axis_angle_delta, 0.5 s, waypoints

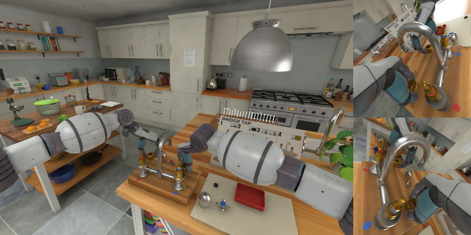R 758 242 103, 0 0 -100, 72 69 0, 32, tips 21 30 153, 30 84 155, 6 82 154. L 760 443 115, -1 0 -100, -70 71 0, 32, tips 21 -31 153, 30 -86 154, 6 -83 154. Base. Head 23 22. Camera 166 37 618, 85 36 -38, 39 -92 0

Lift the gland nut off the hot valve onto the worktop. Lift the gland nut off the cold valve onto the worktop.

right position: -0.1 0.0 -3.6; rotation: 0.65 -0.71 -0.27 0.2; gripper: 1.8; thumb: 0.2 2.5 -0.7; index: -0.1 -1.8 -0.5; middle: 0.1 -0.8 -0.3
left position: -0.1 0.1 -4.9; rotation: 0.10 -0.50 0.86 0.5; gripper: 1.8; thumb: 0.2 -2.4 -0.7; index: -0.1 1.5 -0.4; middle: 0.1 0.8 -0.3
base: 0.0 0.0 0.0
head: -0.1 0.0
